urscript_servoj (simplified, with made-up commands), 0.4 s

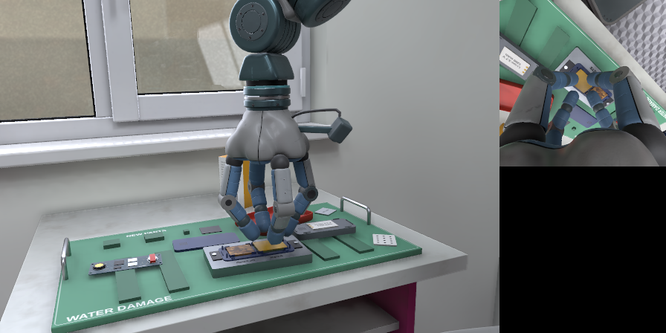R joints 28 -82 12 114 -1 54 -46, 406 204 55, 0 1 -100, -18 98 1, 26, tips 0 -23 157, 22 0 157, 0 23 157, -23 0 157. Torso joints 403. Camera -116 274 246, 98 -9 -20, -10 -99 -3
servoj([0.4821, -1.4270, 0.2033, 1.9841, -0.0128, 0.9490, -0.7981])
rq_move(213)
set_thumb([0.000, -0.023, 0.157])
set_index([0.022, 0.000, 0.157])
set_middle([0.000, 0.023, 0.157])
set_ring([-0.023, 0.000, 0.157])
set_torso([0.403])

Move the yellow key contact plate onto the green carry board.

servoj([0.4824, -1.4262, 0.2152, 1.9923, -0.0141, 0.9307, -0.7893])
set_thumb([0.000, -0.022, 0.157])
set_middle([0.000, 0.022, 0.157])
set_ring([-0.022, 0.000, 0.157])
